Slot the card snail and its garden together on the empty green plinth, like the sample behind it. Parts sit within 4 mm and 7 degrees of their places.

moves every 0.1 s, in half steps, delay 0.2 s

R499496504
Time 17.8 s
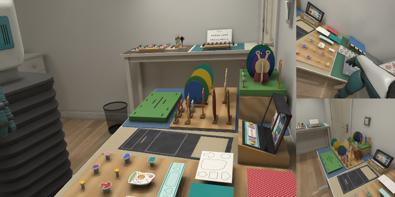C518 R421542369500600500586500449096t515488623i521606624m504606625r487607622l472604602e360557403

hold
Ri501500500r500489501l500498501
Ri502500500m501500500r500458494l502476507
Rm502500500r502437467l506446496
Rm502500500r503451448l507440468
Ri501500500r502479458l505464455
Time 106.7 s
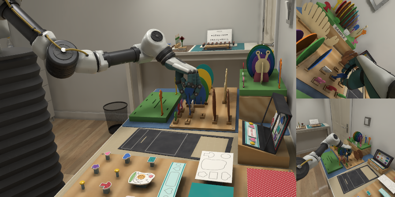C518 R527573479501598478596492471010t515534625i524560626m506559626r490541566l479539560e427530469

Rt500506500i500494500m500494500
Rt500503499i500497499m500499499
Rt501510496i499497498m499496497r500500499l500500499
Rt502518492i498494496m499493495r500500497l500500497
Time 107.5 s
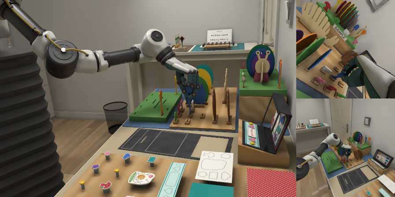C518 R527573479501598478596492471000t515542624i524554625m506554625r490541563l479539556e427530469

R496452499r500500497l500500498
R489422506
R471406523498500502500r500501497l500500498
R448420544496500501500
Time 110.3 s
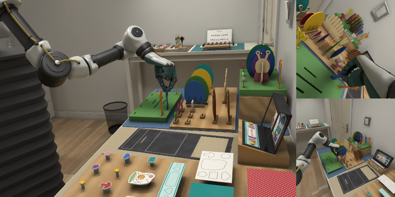C518 R509570495499596472597494477000t515542624i524554625m505554625r490543556l478542551e417539473

R495500493511500496500t501519492i497489496m501489494
R497502495509500497500
R496506497
R498508500m498491496
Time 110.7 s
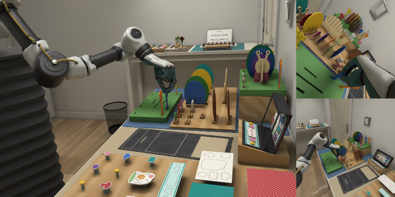C518 R509571494501597478597493477000t515541624i523554625m508553625r490543556l478542551e417538468

R500508500
R500508502
R498508502
R498506502
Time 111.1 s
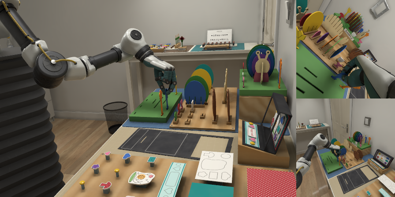C518 R509573494501598478597494476000t514541624i523554625m507553625r490543556l478542551e416538468

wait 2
R498496502
hold
Rt502519492i498490496m498490495
hold
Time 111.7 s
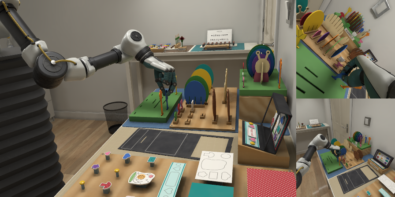C518 R509573494501598478597494476000t514541624i523554625m507553625r490543556l478542551e416538468

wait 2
Rt501513495i499493497m500493496
Rt500503499i500498499m500498499
Rt500499500i500502500m500502500
Rt500497500i500504500m500504500
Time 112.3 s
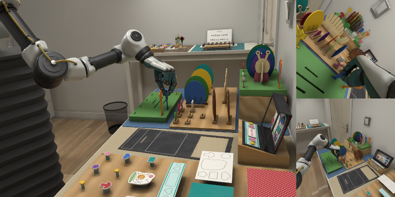C518 R509573494501598478597494476000t514541624i523554625m506553625r490543556l478542551e416538468

Rt500494500i500506500m500506500r500500501l500500501
Rt501494500i500505500m500505500r500500503l500498504
Rr500497505l500499503
Rr500498506l501498505
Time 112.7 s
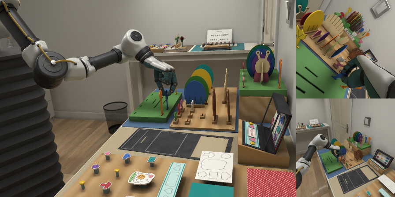C518 R509573494501598478597494476008t514536624i523559625m506559625r490543556l478542551e416538468

R498488502i501500500r500499503l501500503
R498462500r500500502l500500503
R508440491500502500500r500500502l500500502
R528440466502504502500
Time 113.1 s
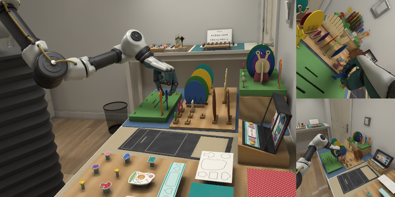C518 R509573494501598478597494476012t515533624i524561625m506561625r490540562l478540557e417538467

R546466445503508505500r500500502l501500501
R549512440501508506500r500500502l501500501
R539546452501506504500r500500502
R521556475l500499501
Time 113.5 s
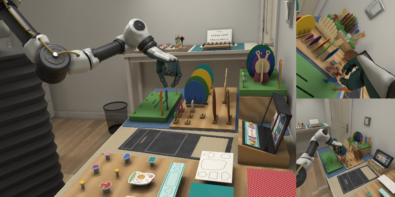C518 R515564487498598479596496473013t515533624i524561625m506561625r490540565l479540558e423530462

R505544493500502500500
R498526502
R498510502
hold
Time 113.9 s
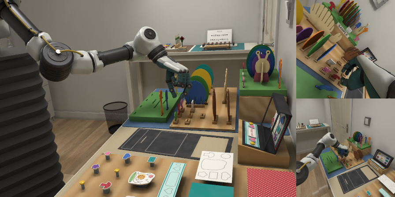C518 R519574482496598480596498471013t515533624i524561625m506561625r490540566l479539560e423532465

hold
R498498502
hold
hold
hold
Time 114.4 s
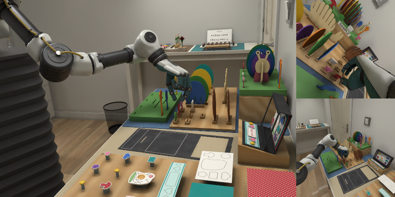C518 R519575482496598480596498471013t515533624i524561625m506561625r490540566l479539560e423532465

R496510501500498498500
R495526503499498496500
R496534501
R498530502
R498516502
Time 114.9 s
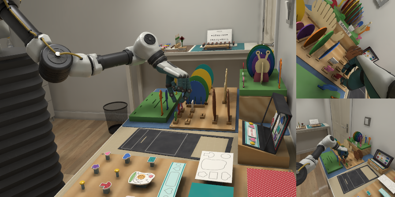C518 R519579482498598479596496472013t515533624i524561625m506561625r490540566l479539560e421534467

hold
hold
hold
Rt500504500i500495500m500495500
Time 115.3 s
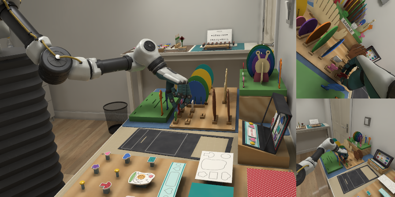C518 R518582482498598479596496472013t515533624i524561625m506561625r490540566l479539560e421535468

hold
Rt500504500i500495500m500495500
Rt500504500i500495500m500495500
Rt500504500i500495500m500495500
Rt500504500i500496500
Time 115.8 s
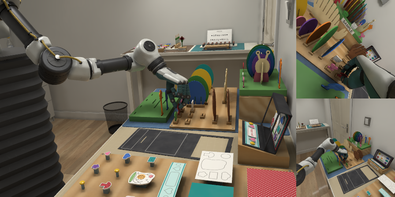C518 R518582482498598479596496472003t515537624i524555625m506555626r490540566l479539560e421535468

Rt501507498i499497499m500497498r500500499l500500499
Rt502515494i497494497m500494496r500500497l501500497
Rt502521490i497490495m499491494
Rt502520491r500500497l501501497
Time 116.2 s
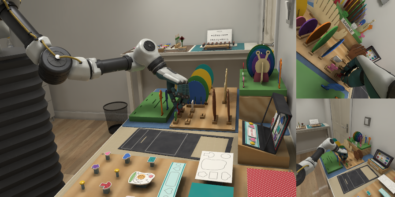C518 R518582482498598479596496472000t515539625i524553626m506553626r490540565l478539559e421535467

Rt502520492i498489496m499489495r500500497l501501497
Ri497489496r500500497
Rr500500497l500500498
hold
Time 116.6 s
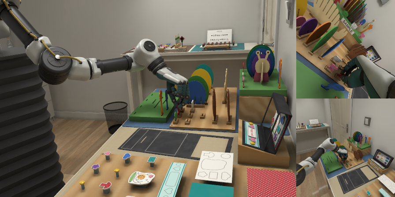C518 R518582482498598479596496472000t515540624i524552625m505552625r490540561l479540555e421535467

R498482502r500501497l500500498
R498456502
R497424506
R494400511r499501499l500501499
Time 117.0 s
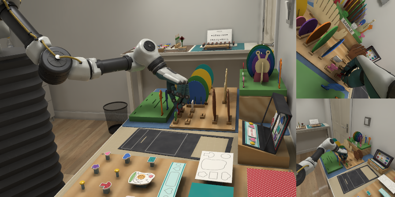C518 R518581482498598479596496472000t515540624i524552626m505552625r490540558l479540553e421534466

R487394530
R476404555498500500500
R466434579t502521491r500501499l500501499
R460470599496500499500
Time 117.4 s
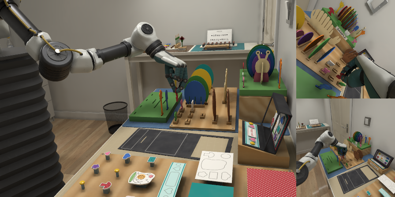C518 R517563486498598479596496472000t515540624i523552626m505552625r490541557l478541552e425530465

R457504606
R457526608496500499500
R455538604496500499500
R455542604496500499500
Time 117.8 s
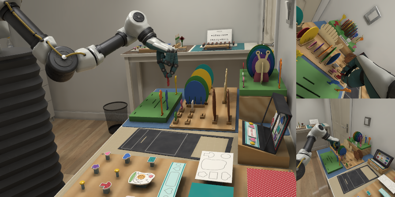C518 R510559504499597477596494472000t515540624i523552626m505552625r490542556l478542551e421539485

R456542602496500499500
R457542604
R458540598498500500500
R462538591498500500500
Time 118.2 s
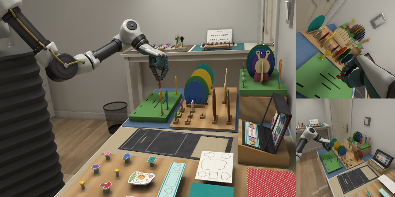C518 R502567524499597474596493472000t515540624i523552626m505552625r490542556l478542551e412543505

R469532570
R478528545498500500500
R488520524
R494512511
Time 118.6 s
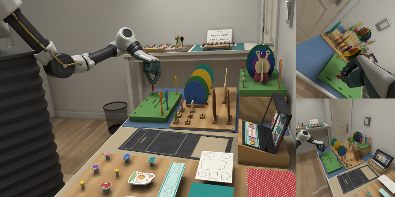C518 R496575541499596473596493472000t515540624i523552626m505552625r490542556l478542551e406543517

hold
hold
R496496499
hold
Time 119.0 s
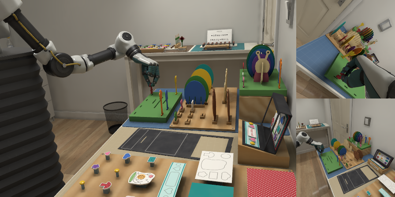C518 R495577543499596473596493472000t515540624i523552626m505552625r490542556l478542551e406543518

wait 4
R500498500502496502500
R502500502503492505500
R502500502503492507500
R500502502
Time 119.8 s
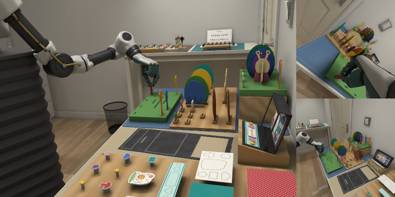C518 R495578543498596473596495474000t515540624i523552626m505552625r490542556l478542551e406543517

R498504502
R496506501
R496504499504500499500
R497504495511498496500
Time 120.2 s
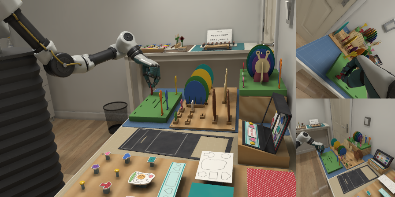C518 R495579543497596474597497476000t515540624i523552626m505552625r490542556l478542551e406543517

R495506493513498496500
R495506495509500497500
R496508497
R498508500
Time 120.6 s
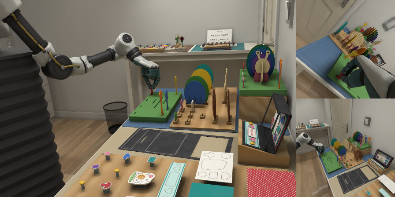C518 R495580543499598480597496476000t515540624i523552626m505552625r490542556l478542551e405545514

R498510500500500500500
R498508500
R496508499
hold
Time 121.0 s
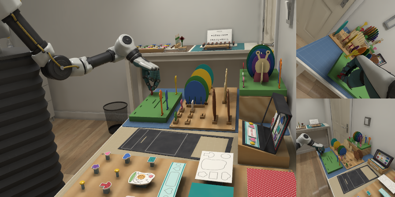C518 R495582543499598481597496476000t515540624i523552626m505552625r490542556l478542551e405545514

hold
R498496500t501520492m500491495r500501500
hold
hold
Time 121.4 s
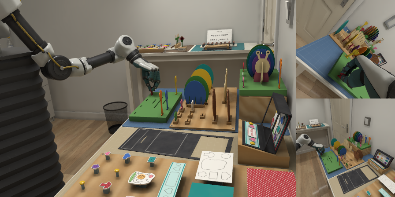C518 R495582543499598481597496476000t515540624i523552626m506552625r490543556l478542551e405545514

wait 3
Rt501514495i498493497m499493497
Rt500504499i500498499m500498499
Rt500499500i500501500m500501500
Rt500497500i500503500m500503500
Rt500495500i500507500m500506500
Rt500493500i500508500m500508500r500500503l500499501
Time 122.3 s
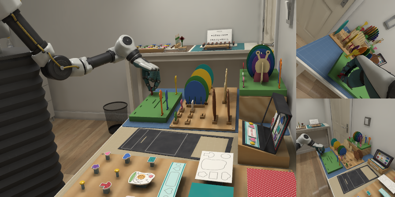C518 R495582543499598481597496476001t515538624i524554626m506554626r490543556l478542551e405545514

Rt500496500i500505500m500506500r500499504l501498505
Rt500499500r500498507l500499504
R498490502l500499503
R498468502r500500503l501498503
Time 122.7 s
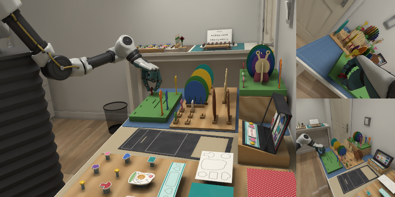C518 R495582543499598481597496476014t515532624i524561626m506561626r490542561l478540555e405545514

R501442496m500499500r500500502
R514424478l501499502
R530422455
R547440429498502500500r500499501l500501501
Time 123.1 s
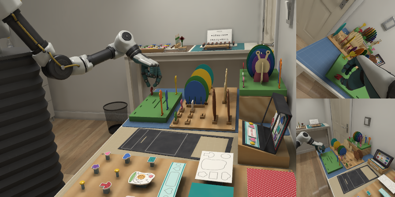C518 R496574541499598481597496476013t515533624i524561626m506560626r490541565l479538558e407544513

R558464413498504500500
R563478408l500501501
R565480406498504498500
R565480406l500500501
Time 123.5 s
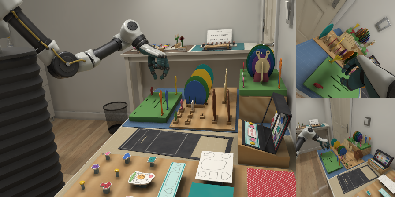C518 R507566526499598480597496474013t515533624i524561626m506560626r490540566l479539559e417541502

R563480408
R563478408498502500500
R563482410498504500500
R562498412
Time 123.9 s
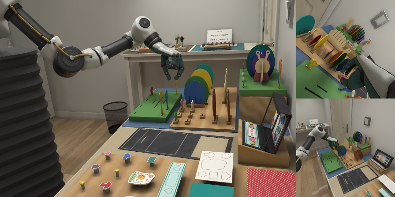C518 R520563508499598479596495473013t515533624i524561626m506560626r490540566l479539560e426535489

R557518421498502498500
R536546445498502498500
R515566474
R501564496
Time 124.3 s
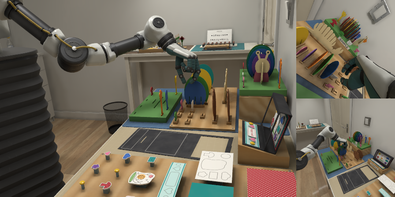C518 R531566492499598478596495471013t515533624i524561626m506560626r490540566l479539560e432529483

R498548502
R498524502
R496510501
R496500501
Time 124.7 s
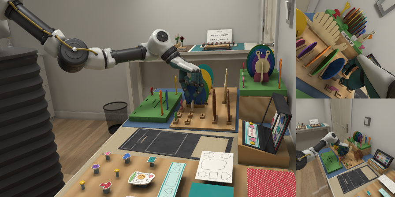C518 R532577491499598478596495471013t515533624i524561626m506560626r490540566l479539560e431531486

hold
R498496500
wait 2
R498498500
R498510500
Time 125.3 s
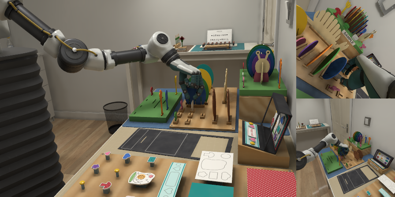C518 R532577491499598478596494471013t515533624i524561626m506560626r490540566l479539560e431531486

R498522498502500502500
R498530498
R498526498
R496516499
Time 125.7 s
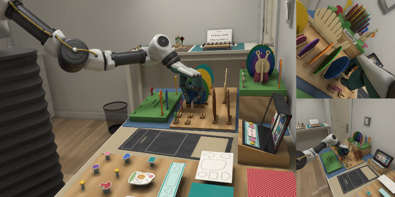C518 R532581491498598479596496471013t515533624i524561626m506560626r490540566l479539560e431531487

hold
hold
hold
Rt500505500i500494500m500494500
R498496502
